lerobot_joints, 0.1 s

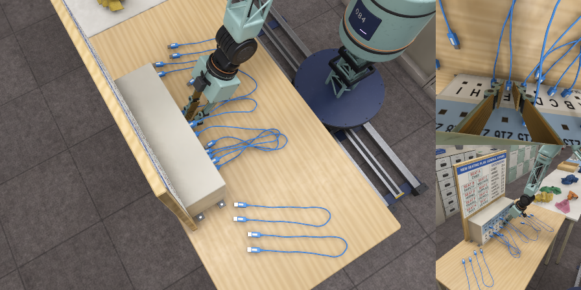R joints -1 49 117 2 -16 -1, 879 14 71, 50 0 -87, 0 100 0, 26. Torso joints 194. Camera 1017 463 1093, -15 -30 -94, -86 51 -2
{"j1.pos": -1.2, "j2.pos": 49.5, "j3.pos": 116.5, "j4.pos": 1.9, "j5.pos": -15.9, "j6.pos": -0.7, "grip.pos": 15, "t1.pos": 193.8}

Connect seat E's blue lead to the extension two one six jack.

{"j1.pos": -1.2, "j2.pos": 46.3, "j3.pos": 119.0, "j4.pos": 2.0, "j5.pos": -15.2, "j6.pos": -0.8, "grip.pos": 15, "t1.pos": 194.0}
